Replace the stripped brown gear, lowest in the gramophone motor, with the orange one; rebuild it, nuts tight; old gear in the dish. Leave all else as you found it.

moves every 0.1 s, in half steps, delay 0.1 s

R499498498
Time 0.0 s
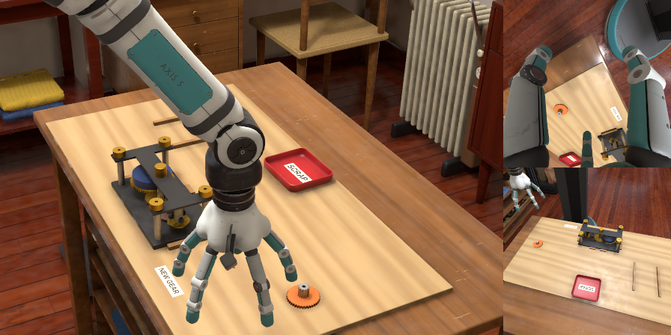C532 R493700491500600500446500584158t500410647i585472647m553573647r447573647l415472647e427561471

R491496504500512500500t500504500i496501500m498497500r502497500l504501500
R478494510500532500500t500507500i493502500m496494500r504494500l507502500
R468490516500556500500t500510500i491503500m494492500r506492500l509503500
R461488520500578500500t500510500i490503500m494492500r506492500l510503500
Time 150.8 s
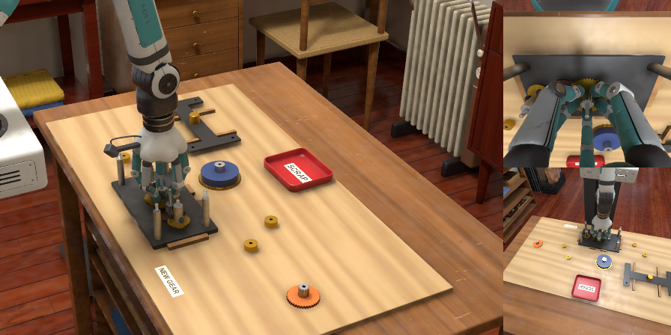C532 R455730600500600500546500589025t500479646i519494647m512516646r488516647l480494647e429572579

Rt500504500m497497500r503496500l505501500
Rt500504500i495501500m497496500r503496500l505502500
Rt500504500i495501500m497496500r503496500l505502500
Rt500504500i499500499m497496500r500499499l505502499
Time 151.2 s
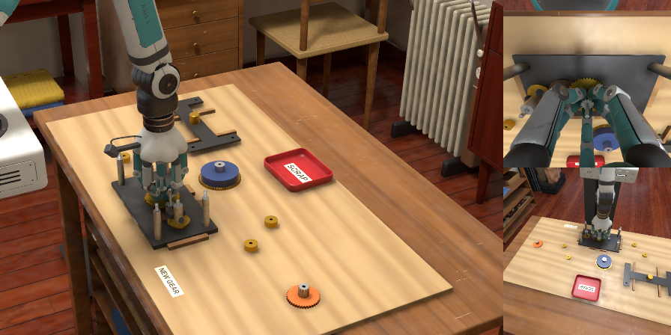C532 R455731600500600500546500589015t500484647i515495647m509513647r491512647l486495647e429572579

Rt500501500i498501499m500499500r501498499l502501499
Rt500508495i486505492m493490493r509488492l513504492
Rt500516489i475508483m486480483r516478483l524507483
Rt500522484i468510475m481474475r520473474l531510475
Ri470511476m482475476r519474475l530509476
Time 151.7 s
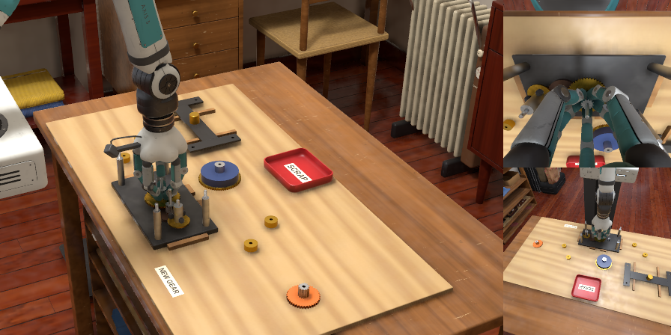C532 R455731600500600500546500589011t500486646i513495647m508511646r492511647l488496646e429572579

Rt500520486m482476477
hold
Ri471512477l530507477
R499496498
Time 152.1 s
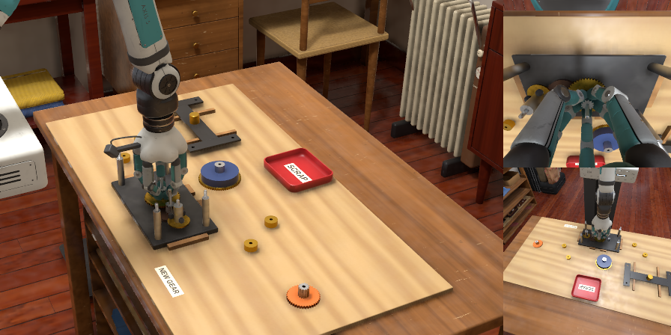C532 R455731600500600500546500589010t500487645i512495646m508510646r492510646l488497646e429572579

R499486498
R499474498
R499458498
R499446498
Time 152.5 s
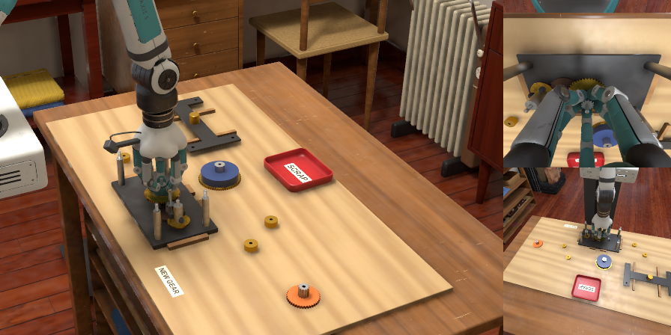C532 R455727600500600500546500589010t500487645i512495646m507511646r492510646l488497646e428570578

R499440498
R501444498i472513477r521476476
R509456498
R523472500
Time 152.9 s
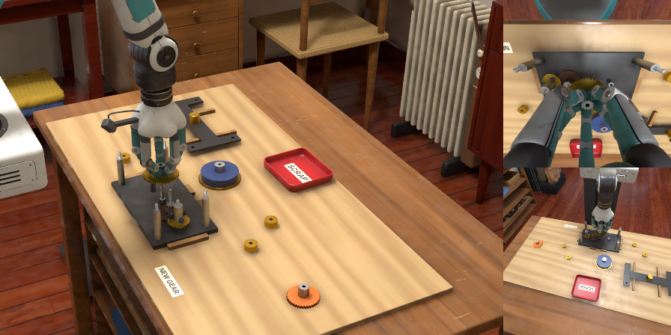C532 R455716600500600500546500589010t500487645i512495646m507511646r491509646l488497646e420563572

R549492504
R574506504
R590520507
R594530506t500519488r522477476l530506477
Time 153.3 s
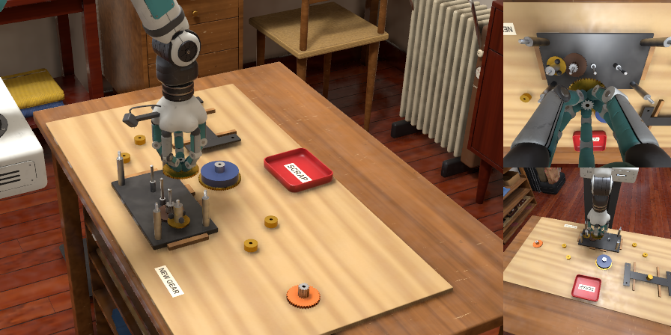C532 R467715602500600500546500589010t500487645i512495646m507511646r491509646l488497646e424564571

R594538506
R591544508m481475476
R581552507
R567558505
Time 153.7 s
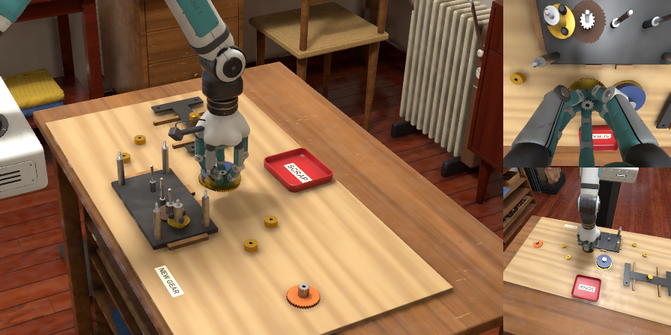C532 R488724604500600500546501589010t500487645i512495646m507511646r492509646l488497646e437575574

R541552501
R517544499
R502528499t500519487i472514477r523477476l530505477
R499516498t500515491i478510484m485481483r517481483l524504484
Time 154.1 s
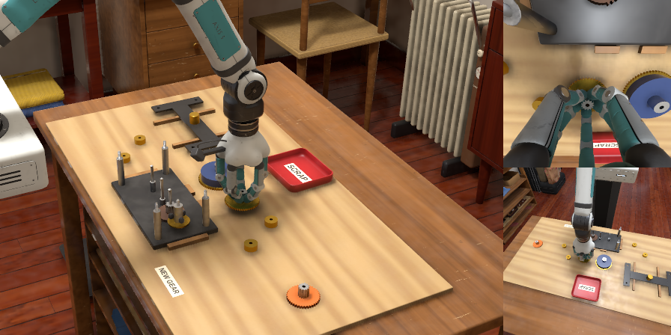C532 R495736604500600499546501589010t500487645i512495646m507511646r492509646l488497646e447587577

R501506498t500505497i492504495m495493495r507494495l509502495
R501502498t500499500i500499500m501500500r500501500l500501500
Rl499500500
Ri500500499m500501500r499500500
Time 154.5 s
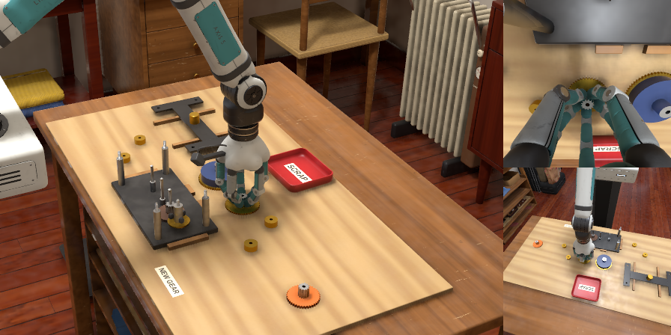C532 R496737604500600500546500589013t500486646i514494647m509512646r491511647l487497647e448589577

Rt500500499i500500499r500500499l500499499
Rt500497499i502500499m501502499r498502499l498499499
Rt500492500i507499500m504506500r495507500l492497500
Rt500489501i511498500m506509500r494510500l489496500
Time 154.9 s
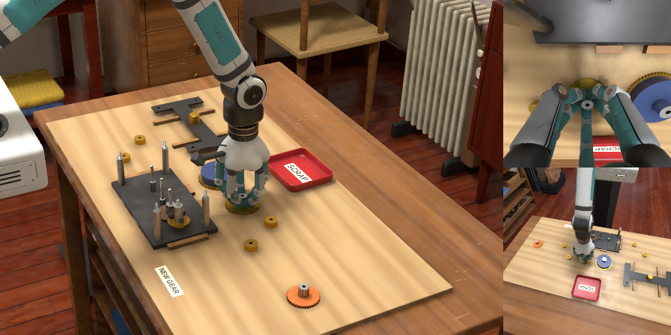C532 R496737604500600500546500589016t500484645i515494646m509513646r490512646l485496646e448589577

Rt500493501i508498500m505506500r496508500l492497500
Ri504499501m503504501r497506501
Rr500502501l499499501
Ri499500500m500499500r501500500l501500500
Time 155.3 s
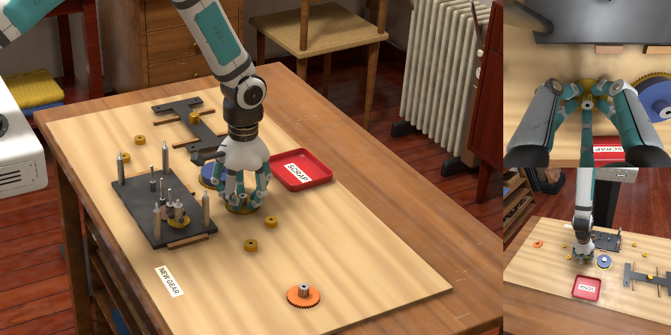C532 R496737604500600500546500589034t500475646i523492646m514520646r485520646l477493646e448589577

Rt500505498i494502497m496494497r505494497l507502497
Rt500501500i501500500m500500501r501499500l501500500
Ri501500501m501501501l499499501
hold
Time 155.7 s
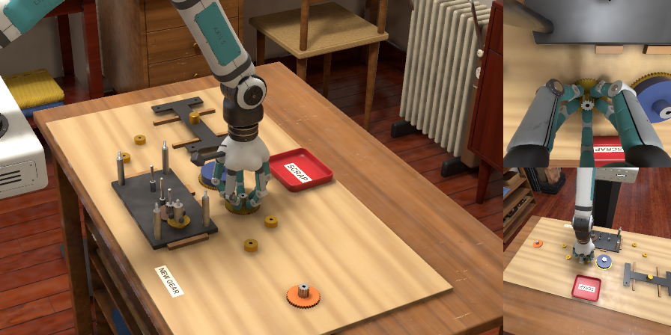C532 R495737604500600500546500589028t500477646i521493645m513518646r487518645l480493645e448589577

R499496498r499501501
R499482498m501502500l499500500
R499466498t500501500i499500500m499500500r500499500l501501500
R499448498t500502499i496501498m497496498r502496498l504502498
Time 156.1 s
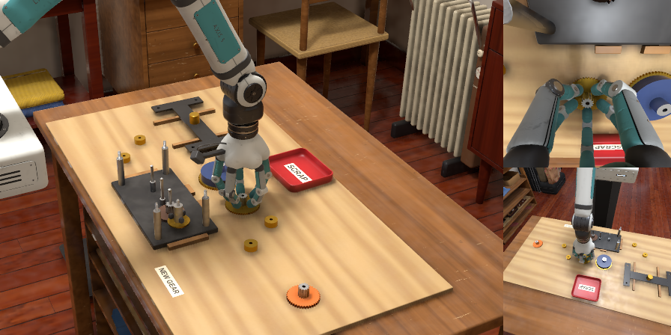C532 R496735604500600500546500589032t500476646i523493647m514520647r486520647l477492647e447588577

R495438496t500507497i489504495m493490495r507490495l511504495
R485426487t500500501i499501499m500499499r501499499l501500499
R469420477t500504498i494502497m497495497r504495497l506502497
R453426461t500497502i505498503m503505503r497505503l495498503
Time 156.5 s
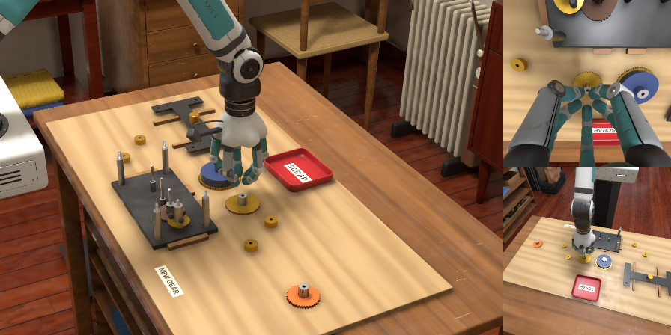C532 R493721603500600500546500589021t500480645i517495644m511514644r490514644l483495644e441578573

R435442450
R425462443
R420478439
R420496439
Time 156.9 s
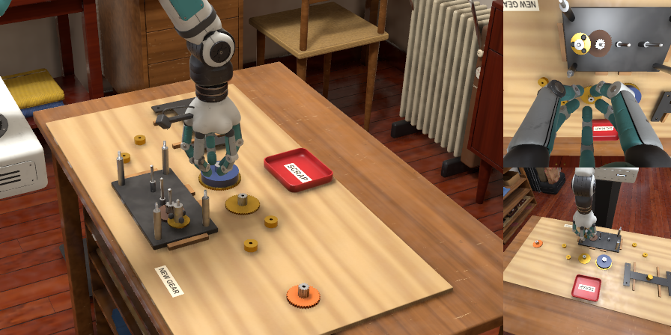C532 R479710592501600500546500589028t500478646i521493647m513518646r487518647l480493646e429565565

R425510443
R446518457
R468520474
R487514488
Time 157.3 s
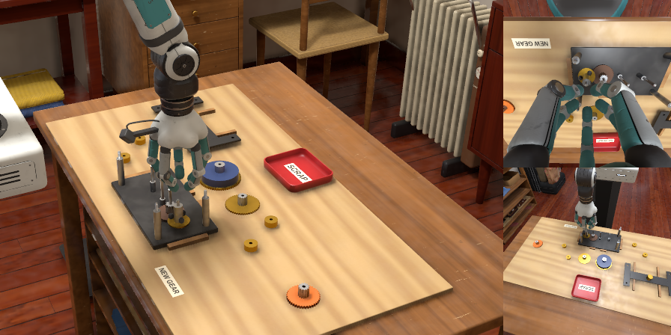C532 R465713582501600500546500589029t500478647i521493647m513518646r487518647l479493647e423560561

hold
hold
hold
R499516498
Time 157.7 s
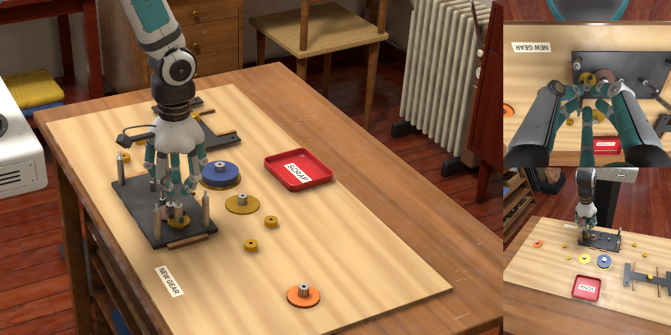C532 R465714581500600500546500589029t500478647i521493647m513518646r487518647l479493647e423560561

R499534498
R501548498
R499552498
R499542498
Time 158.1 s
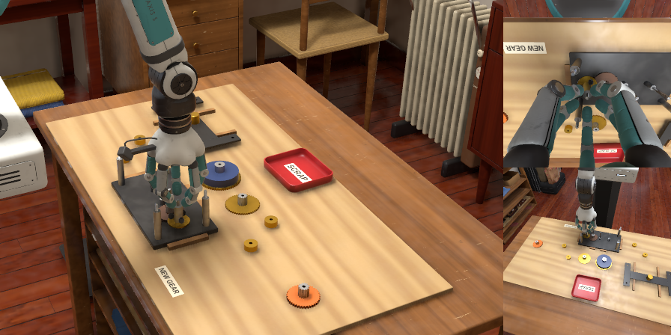C532 R465722581500600500546500589029t500478647i521493647m513518646r487518647l479493647e429564563

R498526499
R498510499
R499502498
hold
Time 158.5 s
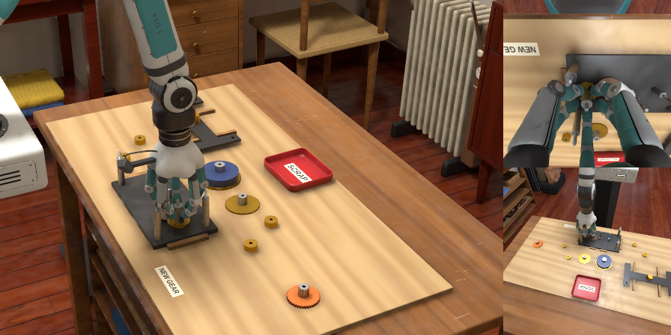C532 R464727581500600500546500589029t500478647i521493647m513518646r487518647l479493647e434569566

Rt500504500i496501500m498497500r502497500l503501500
Rt500505500i495502500m498496500r503496500l505502500
R499500498t500505500i495502500m497496500r503496500
Rt500505500i495502500m497496500r503495500l505502500
Rt500505500i495502500m497496500r503495500l505502500
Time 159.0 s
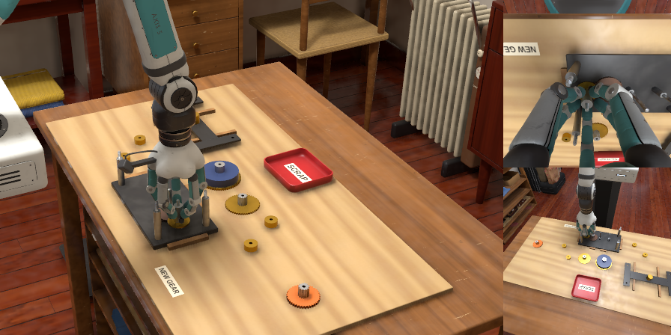C532 R465727581500600500546500589021t500482647i517495647m511515647r489515647l483494647e434569566

Rt500505500i494502500m497496500r503495500l505501500
Rt500500499i498500500m497495500r501499500l503501500
Rt500505497i492502495m496494496r505493495l507502496
Rt500514491i480506486m489485487r513483486l519506487
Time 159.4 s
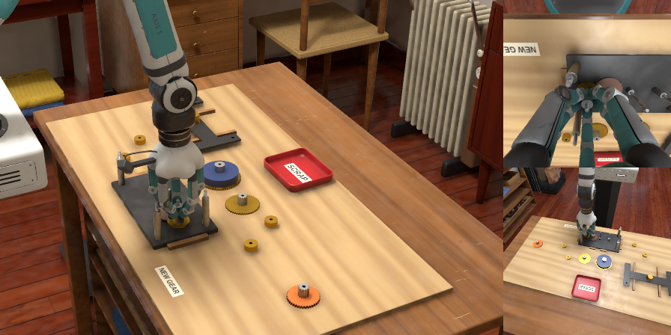C532 R464727581500600500546500589015t500485648i514495648m509512648r491513648l486495648e434569566

Rt500522486i471510477m483477478r518475477l529509477
Rt500523485i469511475m482475477r519473475l531510475
Ri470511476m483476478
Rr518473476l530509476
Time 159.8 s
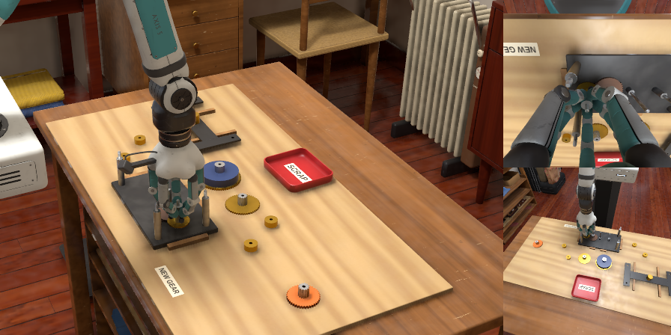C532 R464728581500600500546500589011t500487646i512495646m508511646r492512646l487496646e434569566

Ri471512477l530508476
hold
R501492498
R501482498
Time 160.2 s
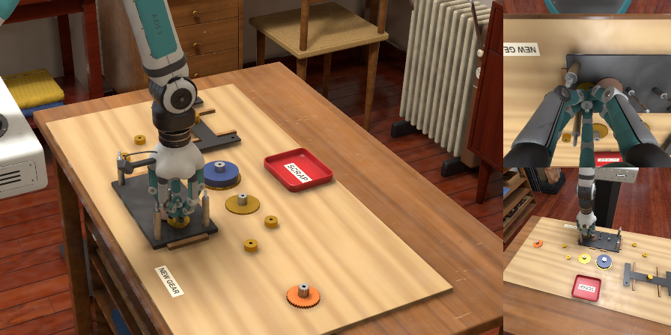C532 R464728581500600500546500589011t500487646i512495646m508511646r492512646l487496646e434569566

R499468498
R499454498
R499444498
R499442498
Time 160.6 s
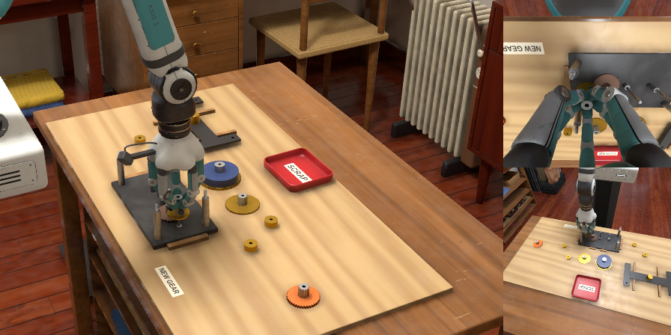C532 R465722581500600500546500589011t500487646i512495646m508511646r492512646l487496646e429565564

R501446498
R501450498i472513477r517472476l531507476
R503462490
R509478476
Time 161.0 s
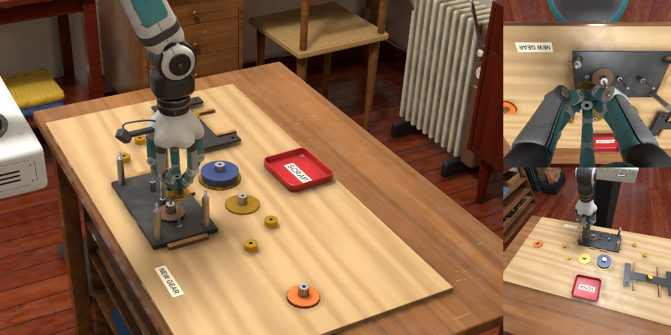C532 R465710581500600500546500589011t500487646i512495646m508511646r492512646l487496646e420558559

R521498454
R533518435
R539534422
R540544420
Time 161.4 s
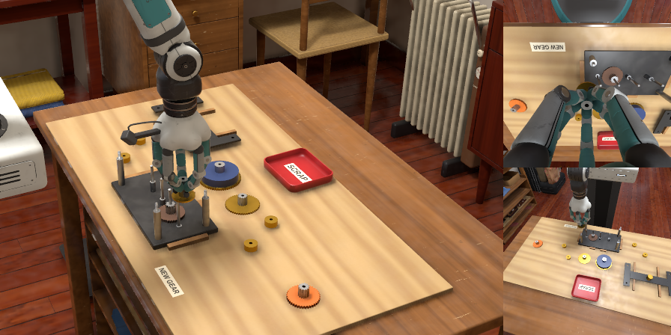C532 R469709573500600500546500589011t500487646i512495646m507511646r491511646l487496646e422558555

R534554426
R531564436
R521564454
R509554476
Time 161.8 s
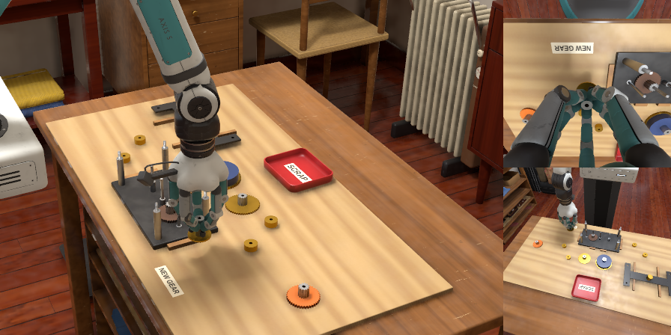C532 R477721557500600500546500589011t500487646i512495646m507511646r491511646l487496646e435566550

R500538492
R501522498
R501510498t500511494i485507490m491487491r510485490l517504490
R498504499t500499500i499500500m500499500r500499500l501500500
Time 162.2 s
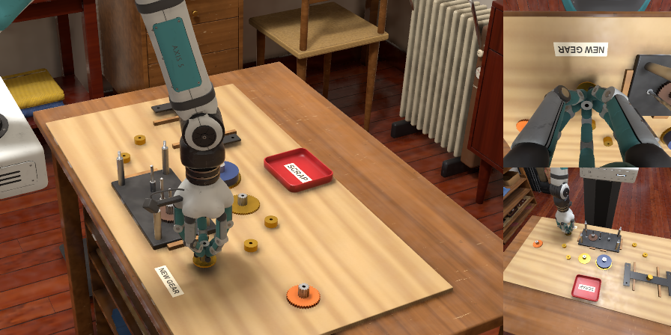C532 R479730554500600500546500589011t500487646i512495646m507511646r491511646l487496646e443572549

Ri501500500m500501500r499500500l499500500
Rr500500499
Rt500500499i500500499m500500499r500500499l500500499
Ri501500499m501500499r500500499l500500499
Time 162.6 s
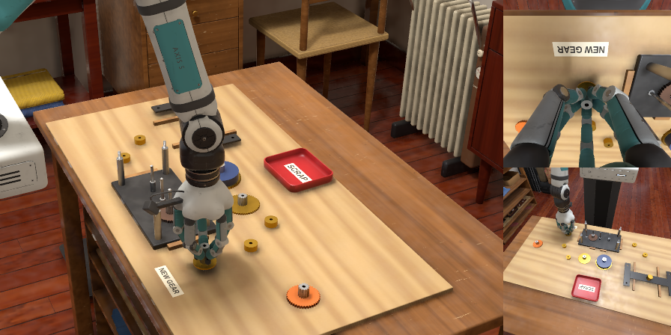C532 R478731554500600500546500589015t500485647i514495647m508513646r490513647l485495647e444573549

Rt500495499i505499499m503503499r497504499l496498499
Rt500491500i509498500m506507500r495507499l492497499
R499498498r496506500
Rt500496501i505499501m503504501l495498501
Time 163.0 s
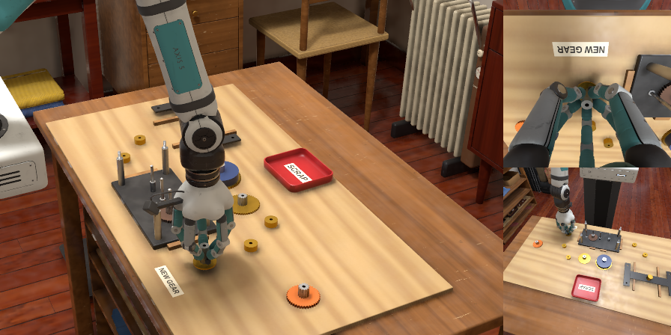C532 R478731554500600500546500589023t500480646i518494646m511515645r488515646l482494646e444573549

Rr500501501
hold
Rl501500500
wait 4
R498500499
hold
hold
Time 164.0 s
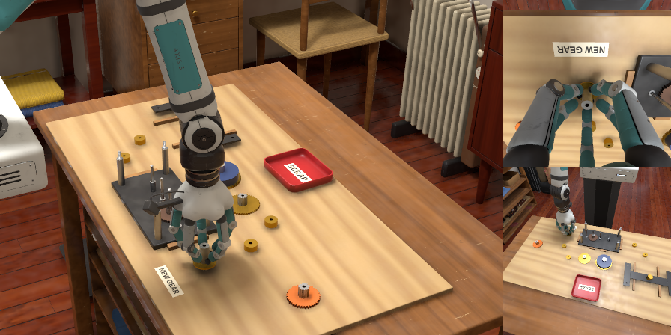C532 R478731554500600500546500589031t500476647i523493647m514519646r486519647l478492647e444573549

hold
R498484499
R498468499i499500500r501499500
R498456499t500501500
R497452503
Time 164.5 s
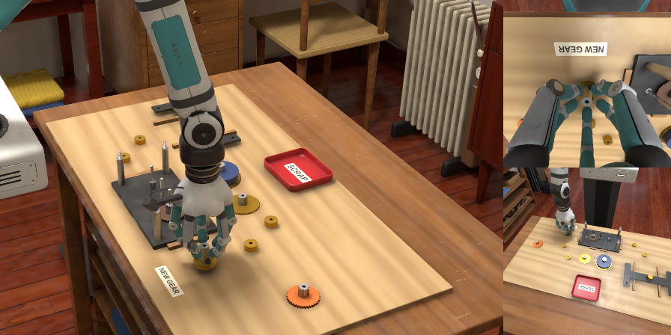C532 R478728554500600500546500589031t500476647i523493647m514519646r486519647l478492647e441571549

R490452520
R478456540r500501500
R467464563
R458474580
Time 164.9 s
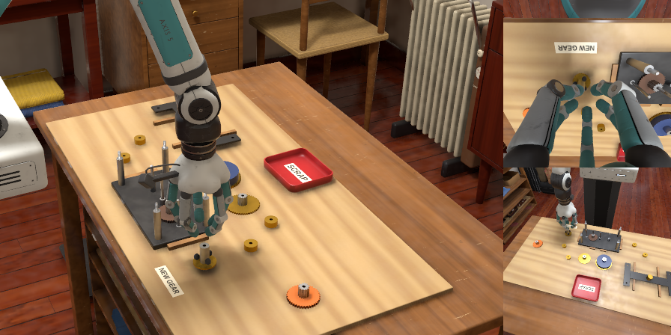C532 R476718559500600500546500589030t500477647i522493647m514519646r487518647l478492647e433564550

R454484587
R454490587
R455496583
R459502578
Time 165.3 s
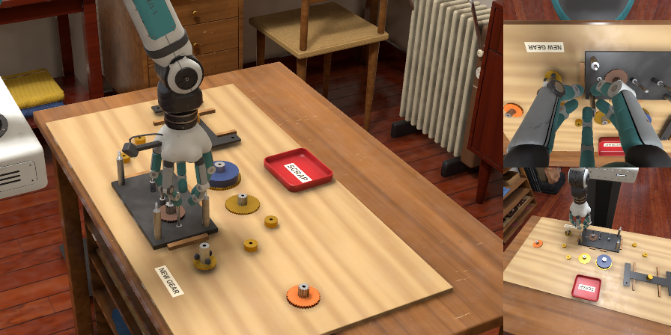C532 R467714577501600499546501589030t500477647i522493647m514519646r487519647l478492647e425561559

R469506558
R479508536
R490504514
hold
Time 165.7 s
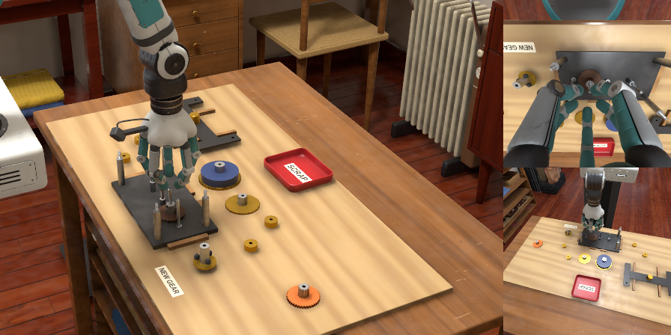C532 R460716590500600499546501589030t500477647i522493647m514519646r487519647l478492647e422562566

hold
R501500498
hold
R499506498
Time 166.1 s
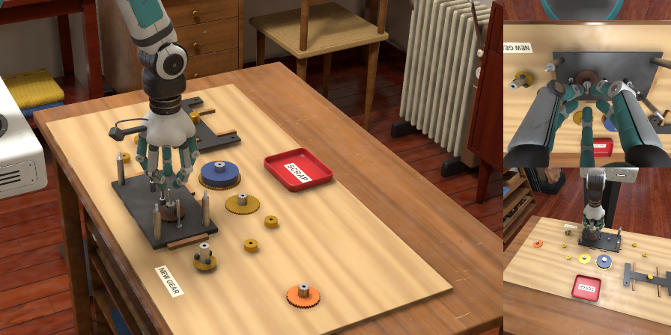C532 R460716591500600500546500589030t500477647i522493647m514519646r487519647l478492647e423562566

R499520498
R499536496
R499546496
R501550498
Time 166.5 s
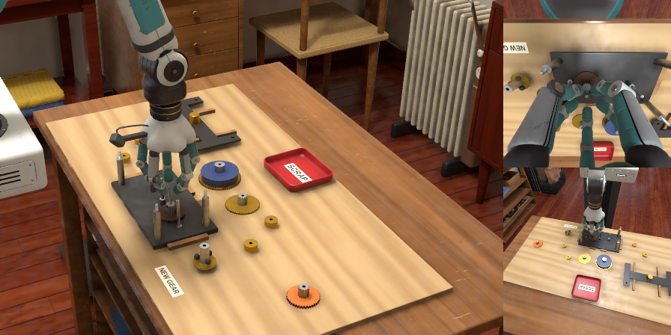C532 R460720591500600500546500589030t500477647i522493647m514519646r487519647l478492647e426564569

R501550498
R499540498
R499526498
R501512498
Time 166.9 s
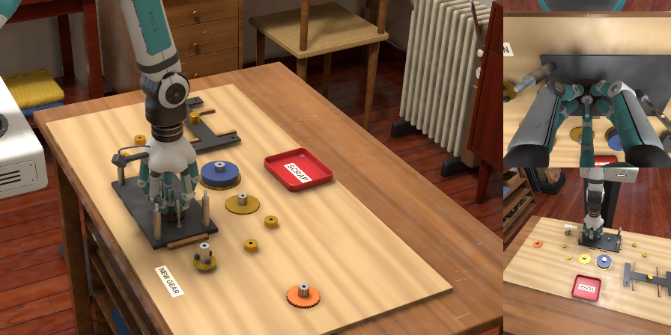C532 R460731591500600499546501589030t500477647i522493647m514519646r487519647l478492647e433572573

R499504498
hold
hold
Rt500503500i496501500m498498500r502496500l503501500
Rt500505500i495502500m497496500r503495500l505502500
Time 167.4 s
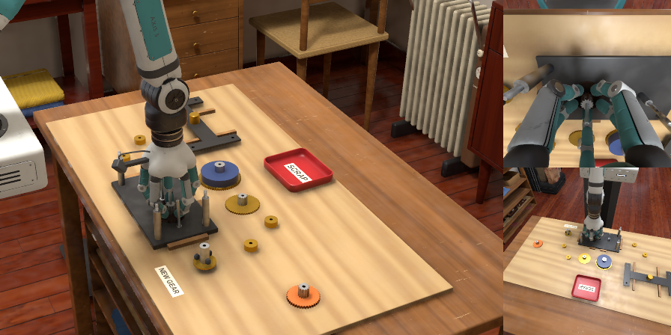C532 R460733591500600500546500589030t500477647i522493647m514519646r487519647l478492647e435573574

R501500498t500505500i495502500
Rt500505500i495502500m497496500r504495500l505502500
Rt500505500i495502500m497496500r504495500l505502500
R499498498t500505500i495502500m497496500r503495500l505502500
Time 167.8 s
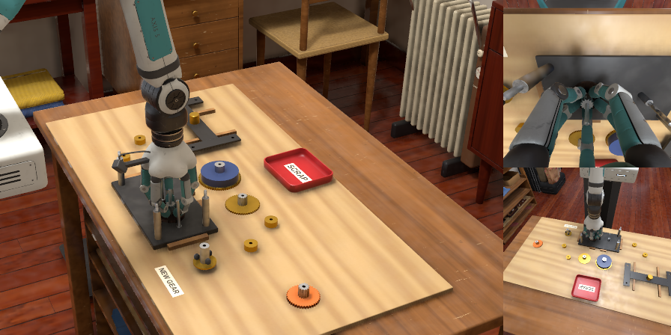C532 R460733591500600500546500589021t500482647i517494647m511516646r489515647l482494647e435573574

Ri494502500m497496500r504495500l505502500
Rt500500499i499500499m497496500r501499499l505502500
Rt500502499i497501498m499499499r502497498l502500499
Rt500511494i485505490m493490492r509487490l513504491
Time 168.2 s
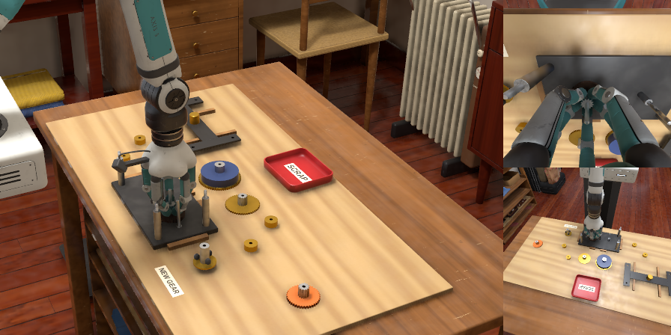C532 R460733591500600500546500589014t500485648i514496648m509512647r492512649l486496648e435573574

Rt500520489i474509482m486481484r516478482l524508483
Rt500525484i467511474m482475476r520471474l531510475
Rt500523484i468511475l530509476
Ri469511476m483475477r520472474
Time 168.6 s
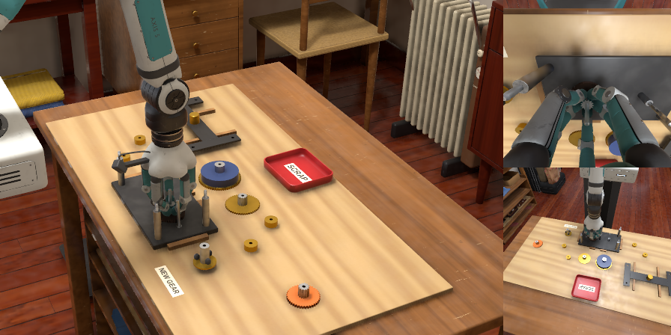C532 R460733591500600500546500589011t500487646i513496647m507511646r492511647l488497646e435573574

Ri470511476
Rt500522485l530508476
hold
R501492498
R499482498
R499466498
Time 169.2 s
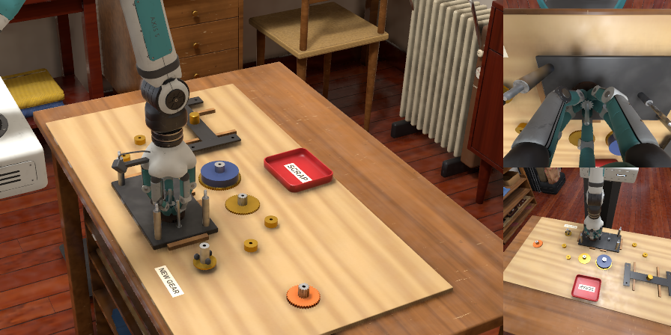C532 R460733591500600500546500589010t500487646i512495646m507511645r492511647l488497646e434573574

R499452498
R499444498
R501440498i470512476m483476478l530507476
R501444498
